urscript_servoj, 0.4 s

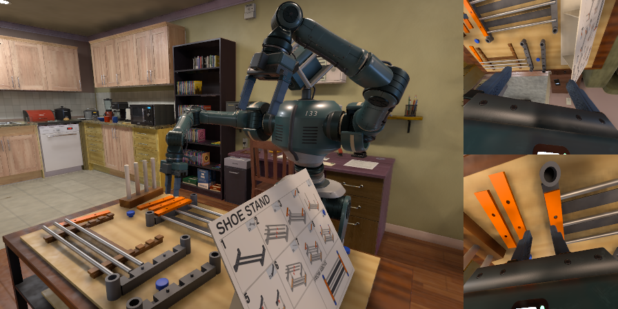R joints 103 66 -115 105 -94 69 -142, 465 -344 85, 15 1 -99, -2 100 0, 37. L joints 115 22 -78 66 -82 100 -152, 557 100 420, 29 -18 -94, 35 93 -7, 110. Torso joints 384. Base. Camera 1092 443 436, -77 -60 -20, -62 79 0
servoj([1.7905, 1.1593, -1.9985, 1.8287, -1.6352, 1.2048, -2.4818]) # right
rq_move(169) # right
servoj([2.0101, 0.3777, -1.3557, 1.1439, -1.4285, 1.7391, -2.6503]) # left
rq_move(0) # left
set_torso([0.384])
set_base([0.000, 0.000, 0.0000])

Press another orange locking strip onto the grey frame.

servoj([1.7421, 1.1960, -2.0415, 1.6802, -1.5452, 1.2498, -2.6563]) # right
servoj([2.0053, 0.3820, -1.3570, 1.1539, -1.4301, 1.7344, -2.6462]) # left
set_torso([0.386])
set_base([0.000, 0.000, 0.0003])
